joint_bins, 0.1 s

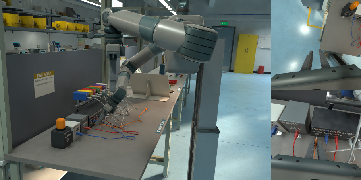R joints 55 26 -108 105 13 -80 111, 552 -108 849, 57 -9 -82, -16 -99 0, 13. L joints 129 99 -116 134 -85 103 -131, 333 497 1219, 0 0 -100, 20 -98 0, 27. Torso joints 921. Base. Camera 151 1399 1405, 10 -97 -21, -99 -11 4

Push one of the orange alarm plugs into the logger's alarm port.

128 128 128 127 128 129 127 0 128 128 128 128 128 128 128 53 128 128 128 128
